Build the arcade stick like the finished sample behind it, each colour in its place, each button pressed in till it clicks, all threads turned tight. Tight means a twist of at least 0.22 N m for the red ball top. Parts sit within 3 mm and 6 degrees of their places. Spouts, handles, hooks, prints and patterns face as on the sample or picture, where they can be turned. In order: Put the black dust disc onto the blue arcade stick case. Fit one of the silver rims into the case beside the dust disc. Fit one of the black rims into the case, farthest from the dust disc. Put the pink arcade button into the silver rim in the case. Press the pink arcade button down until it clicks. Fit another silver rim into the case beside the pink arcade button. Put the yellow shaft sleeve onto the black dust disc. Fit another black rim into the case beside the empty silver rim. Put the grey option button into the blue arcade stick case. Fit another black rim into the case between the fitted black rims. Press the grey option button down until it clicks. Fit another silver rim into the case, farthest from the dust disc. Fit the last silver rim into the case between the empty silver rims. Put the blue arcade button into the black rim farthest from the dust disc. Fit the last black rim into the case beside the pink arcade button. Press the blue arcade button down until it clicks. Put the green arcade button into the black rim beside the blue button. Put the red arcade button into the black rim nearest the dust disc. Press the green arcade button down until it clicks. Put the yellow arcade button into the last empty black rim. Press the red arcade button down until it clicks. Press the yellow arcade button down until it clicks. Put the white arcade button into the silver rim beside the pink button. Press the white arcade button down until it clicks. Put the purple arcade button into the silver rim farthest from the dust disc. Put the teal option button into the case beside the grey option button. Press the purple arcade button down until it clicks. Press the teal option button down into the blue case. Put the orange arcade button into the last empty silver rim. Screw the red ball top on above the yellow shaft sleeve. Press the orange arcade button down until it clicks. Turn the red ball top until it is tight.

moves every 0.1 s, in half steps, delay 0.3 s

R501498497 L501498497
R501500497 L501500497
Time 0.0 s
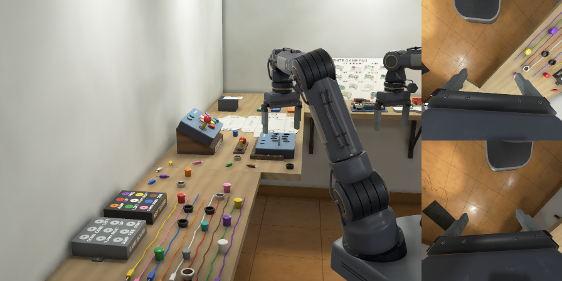C517 R653614647500600500408500461110e705546590 L555610629500600500408500461110e563549551

hold
Re499488503 Le499490503
Re498480505 Le499482503
Re498474505 Le499476503
Re498474505 Le497476503
R499500498e496470508 Le497472503
Re494466508 Le498468505
Re495462510 L499500498e498464507
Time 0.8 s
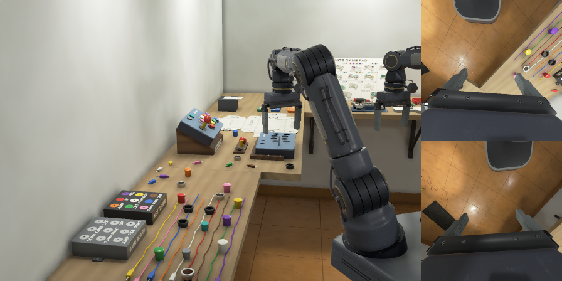C517 R653614647500600500408500461110e705543590 L555610629500600500408500461110e562546551

Re495460510 Le496462508
Re494460513 Le496462508
Re494460513 Le497462510
Re492460513 Le497462510
Re491458516 Le495462510
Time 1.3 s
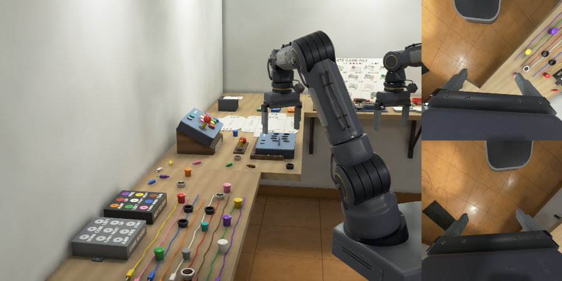C517 R653614647500600500408500461110e704534592 L555610629500600500408500461110e562537552

Re491458516 Le496462512
Re491460518 Le496462514
Re489462518 Le496464514
Re489462518 Le494466515
Re489462518 Le494466515
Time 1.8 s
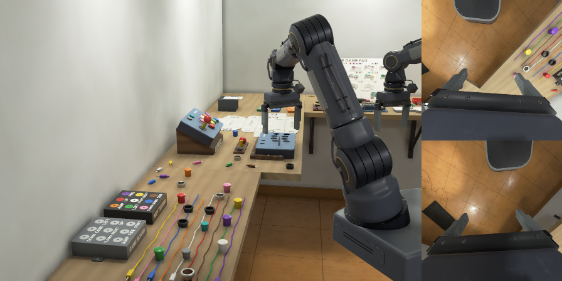C517 R653615647500600500408500461110e702524596 L555610629500600500408500461110e561527554

Re489466518 Le496468514
Re491472516 L501498497e498474513
R501498497e494480513 Le497480510
Re495484510 Le496486508
hold
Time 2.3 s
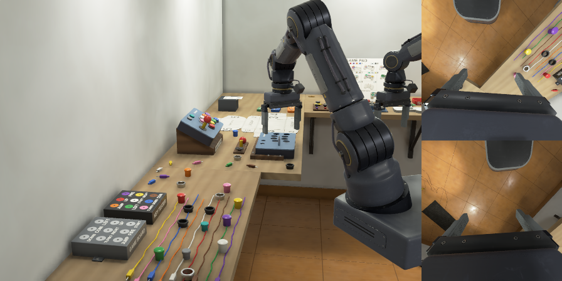C517 R653615647500600500408500461110e700514600 L555610629500600500408500461110e560518558

L501496497
hold
hold
hold
hold
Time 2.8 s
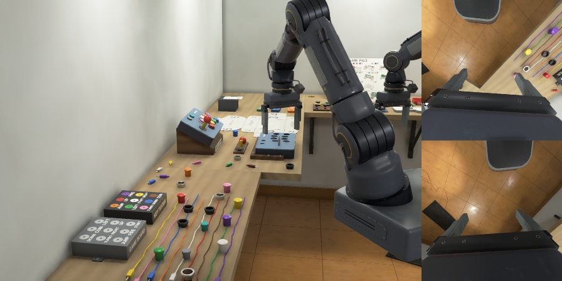C517 R653615647500600500408500461110e699511602 L555610629500600500408500461110e559515559

B502498502
B505494507
B510488514
L503500501 B516482520
R503498501 B521477526
B525472532
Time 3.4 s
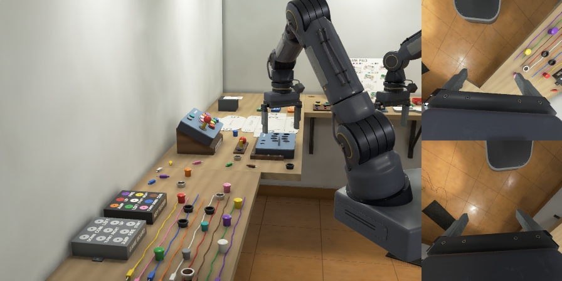C517 R652614648500600500408500460110e699511604 L554610629500600500408500460110e560515560

B529468537
B534464542
B538460547
B541457551
B544453556
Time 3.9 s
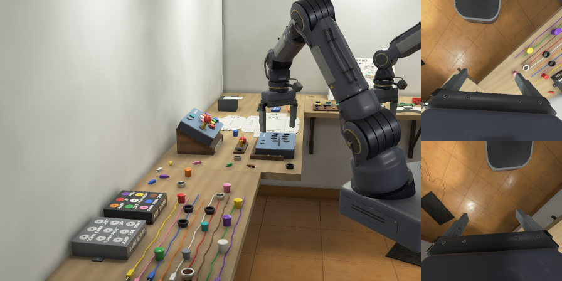C517 R648614664500600500413500451110e698511624 L553610635500600500413500451110e564515567

B547451558
B549449561
B550448562
B553445566
B552446565
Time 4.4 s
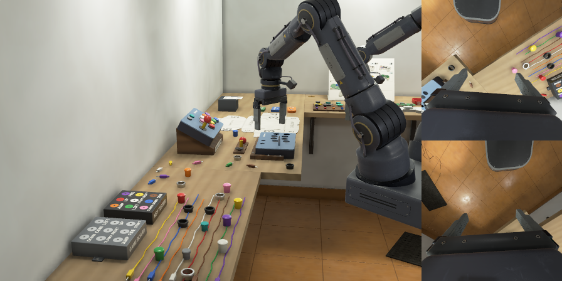C517 R635614692500600500424500435110e692511663 L547610645500600500424500435110e571515581

B553446565
B552446564
B551447563
B549449561
B548450560
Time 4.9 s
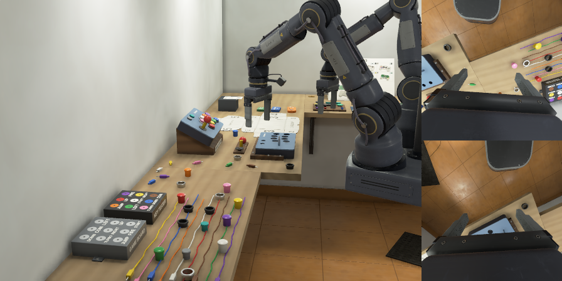C517 R612614722500600500441500420110e674511707 L537610657500600500441500420110e576515599

B546452556
B543454554
B539459549
B535463544
B531466539
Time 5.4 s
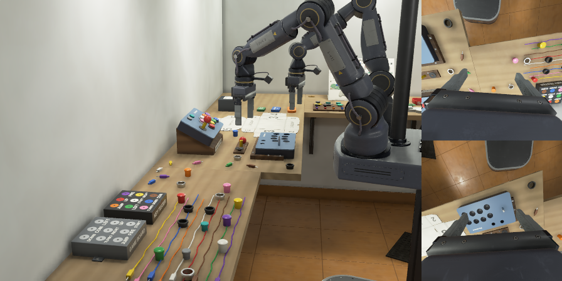C517 R585614745500600500460500409110e649511744 L526610665500600500460500409110e576515617

B527470535
B522476528
B518481522
B513485517
B508491511
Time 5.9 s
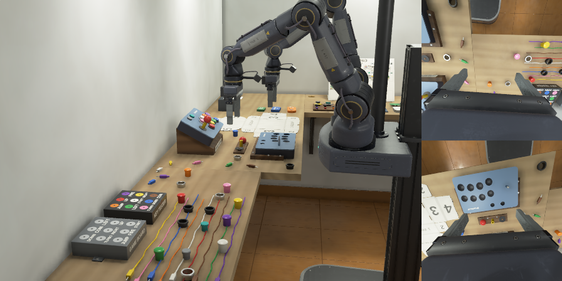C517 R562614758500600500474500403110e627511766 L517610670500600500474500403110e574515630

hold
hold
R504500499 L501500497500500500460
R507506508 L503500508500504500460
R515516520 L505500520500510500460
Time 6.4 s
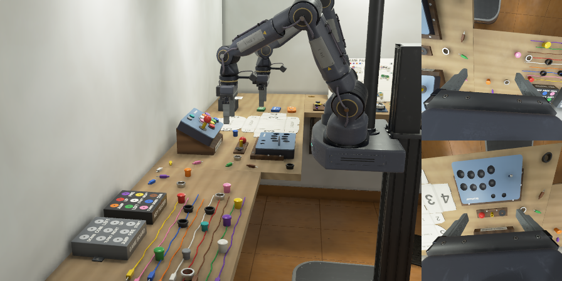C517 R554614762500600500480500402110e618511773 L514610671500600500479500402110e573515634

R529530534 L508500535500520500460
R540540550 L510502547500526500464
R548552560 L512504559500532500500
R551562563 L514504565501536502500
R550564559500498500500 L515506567501538502500
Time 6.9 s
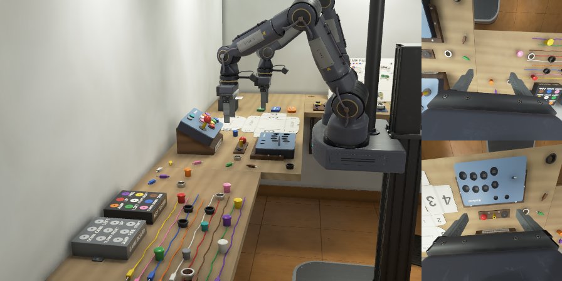C517 R558618765500600500479500402110e619511774 L514610674500600500472500404076e572515635

R546560554 L515508567500538500500
R535546541 L512508566500536500500
R527534529 L513510568500538500500
R517520518 L515512567502538499500
R509510507 L515512567502538499500
